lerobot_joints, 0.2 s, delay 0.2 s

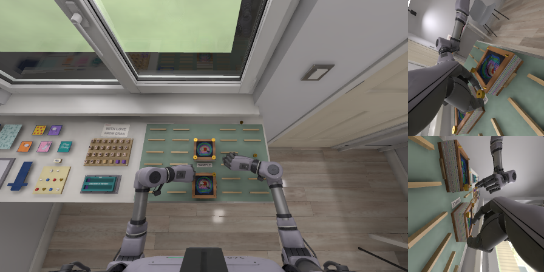R joints -16 17 99 -94 63 38, 379 -130 99, 69 37 -63, -31 93 20, 19, tips 15 23 124, 23 70 126, 5 44 74, -11 40 65, -27 37 59. L joints -19 6 117 -130 84 77, 295 73 94, 35 -15 -93, 18 98 -9, 8, tips 14 -30 125, 22 -61 125, 5 -44 68, -11 -41 60, -27 -39 54. Torso joints 667. Base. Head 0 69. Camera 216 0 814, 36 0 -93, 0 -100 0
{"right_j1.pos": -16.0, "right_j2.pos": 17.2, "right_j3.pos": 98.6, "right_j4.pos": -94.5, "right_j5.pos": 63.5, "right_j6.pos": 38.1, "right_grip.pos": 20, "right_thumb_x.pos": 14.6, "right_thumb_y.pos": 22.7, "right_thumb_z.pos": 124.2, "right_index_x.pos": 22.5, "right_index_y.pos": 70.1, "right_index_z.pos": 125.6, "right_middle_x.pos": 5.0, "right_middle_y.pos": 43.6, "right_middle_z.pos": 73.5, "right_ring_x.pos": -11.3, "right_ring_y.pos": 40.1, "right_ring_z.pos": 65.4, "right_little_x.pos": -27.0, "right_little_y.pos": 37.3, "right_little_z.pos": 59.1, "left_j1.pos": -18.8, "left_j2.pos": 5.9, "left_j3.pos": 116.7, "left_j4.pos": -129.6, "left_j5.pos": 83.7, "left_j6.pos": 76.8, "left_grip.pos": 8, "left_thumb_x.pos": 14.2, "left_thumb_y.pos": -29.7, "left_thumb_z.pos": 124.5, "left_index_x.pos": 21.7, "left_index_y.pos": -60.6, "left_index_z.pos": 125.2, "left_middle_x.pos": 5.0, "left_middle_y.pos": -43.8, "left_middle_z.pos": 67.7, "left_ring_x.pos": -11.5, "left_ring_y.pos": -40.8, "left_ring_z.pos": 60.2, "left_little_x.pos": -27.5, "left_little_y.pos": -39.2, "left_little_z.pos": 54.3, "t1.pos": 666.6, "forward.pos": 0.0, "left.pos": 0.0, "turn_left.pos": 0.0, "pan.pos": 0.1, "tilt.pos": 68.7}

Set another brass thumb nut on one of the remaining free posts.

{"right_j1.pos": -8.0, "right_j2.pos": 20.2, "right_j3.pos": 89.1, "right_j4.pos": -92.2, "right_j5.pos": 55.3, "right_j6.pos": 39.6, "right_grip.pos": 20, "right_thumb_x.pos": 15.0, "right_thumb_y.pos": 22.8, "right_thumb_z.pos": 124.2, "right_index_x.pos": 23.0, "right_index_y.pos": 70.1, "right_index_z.pos": 125.6, "right_middle_x.pos": 5.0, "right_middle_y.pos": 43.9, "right_middle_z.pos": 73.6, "right_ring_x.pos": -11.5, "right_ring_y.pos": 40.1, "right_ring_z.pos": 65.6, "right_little_x.pos": -27.2, "right_little_y.pos": 37.2, "right_little_z.pos": 59.3, "left_j1.pos": -20.1, "left_j2.pos": 3.9, "left_j3.pos": 117.5, "left_j4.pos": -131.3, "left_j5.pos": 84.1, "left_j6.pos": 75.9, "left_grip.pos": 0, "left_thumb_x.pos": 14.2, "left_thumb_y.pos": -34.7, "left_thumb_z.pos": 123.5, "left_index_x.pos": 21.6, "left_index_y.pos": -56.2, "left_index_z.pos": 123.8, "left_middle_x.pos": 5.0, "left_middle_y.pos": -43.8, "left_middle_z.pos": 67.9, "left_ring_x.pos": -11.6, "left_ring_y.pos": -40.8, "left_ring_z.pos": 60.3, "left_little_x.pos": -27.6, "left_little_y.pos": -39.3, "left_little_z.pos": 54.0, "t1.pos": 666.6, "forward.pos": 0.0, "left.pos": -0.1, "turn_left.pos": 0.0, "pan.pos": 0.0, "tilt.pos": 68.6}
